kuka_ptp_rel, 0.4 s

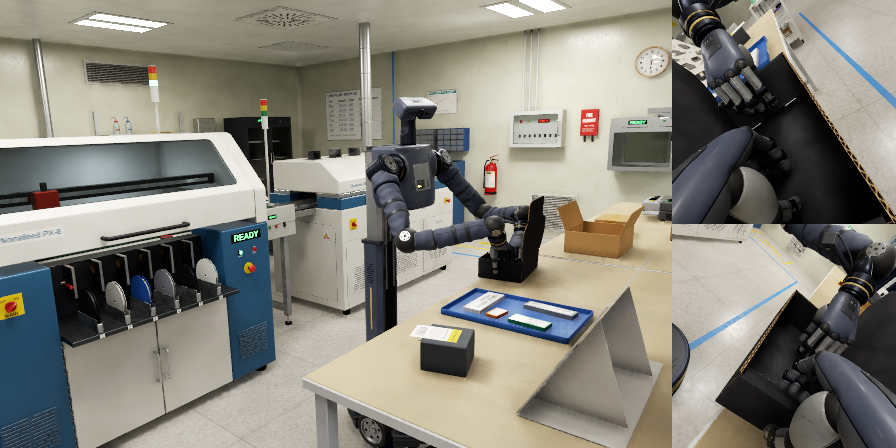R joints 35 22 -33 84 72 -87 -64, 504 -88 888, -1 5 -100, -12 99 5, 43, tips 16 20 124, 21 77 125, 4 79 125, -13 75 121, -28 77 109. L joints 32 26 -39 92 64 -73 -43, 502 74 868, 1 -1 -100, -20 98 -1, 31, tips 15 -23 125, 21 -69 125, 4 -69 125, -12 -69 122, -28 -72 109. Torso joints 762. Base. Camera 1245 -1836 1428, -65 73 -19, 75 66 -3

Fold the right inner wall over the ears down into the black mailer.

R: PTP_REL {A1 -0.38, A2 0.24, A3 0.08, A4 -0.97, A5 0.08, A6 0.46, A7 -1.31}
R: GRIP(24.1)
R: SET_thumb({thumb_x -0.5, thumb_y 7.4, thumb_z -1.9})
R: SET_index({index_x 0.0, index_y -5.1, index_z -1.1})
R: SET_middle({middle_x 0.0, middle_y -4.9, middle_z -0.3})
R: SET_little({little_x -0.1, little_y -3.8, little_z 0.0})
L: GRIP(28.3)
L: SET_thumb({thumb_x 0.1, thumb_y -1.4, thumb_z -0.1})
